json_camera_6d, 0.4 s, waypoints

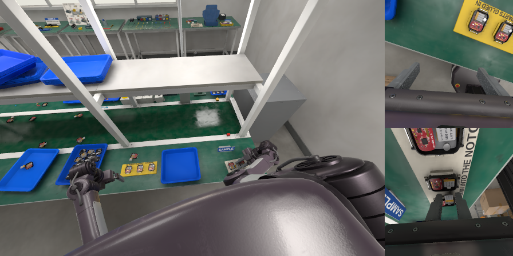R 295 234 813, -54 61 58, 26 78 -58, 24. L -430 295 674, 0 59 81, 94 -28 21, 110. Base. Camera 826, 0 -59 -81
{"right": {"position": [0.295, 0.234, 0.813], "rotation": [0.801, 0.163, 0.576, 0.256, 0.777, -0.576], "gripper": 0.024}, "left": {"position": [-0.430, 0.295, 0.674], "rotation": [-0.349, -0.757, 0.552, 0.937, -0.282, 0.207], "gripper": 0.110}, "base": [0.000, 0.000, 0.000]}

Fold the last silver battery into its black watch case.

{"right": {"position": [0.291, 0.237, 0.817], "rotation": [0.799, 0.157, 0.580, 0.259, 0.780, -0.569], "gripper": 0.015}, "left": {"position": [-0.430, 0.296, 0.674], "rotation": [-0.350, -0.757, 0.552, 0.937, -0.282, 0.206], "gripper": 0.110}, "base": [0.000, 0.000, 0.000]}
